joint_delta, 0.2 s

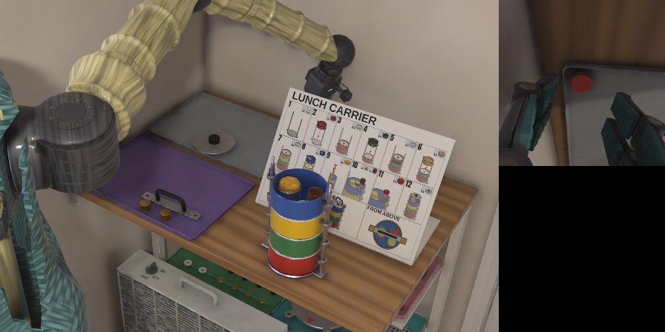R joints 101 26 -51 65 -101 64 63, 713 -832 959, 30 17 -94, -48 88 0, 56. Torso joints 815. Base. Camera -882 -269 1985, 79 -20 -59, -23 -97 2

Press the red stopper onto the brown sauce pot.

R494502505500507492498500 T502 B500500500
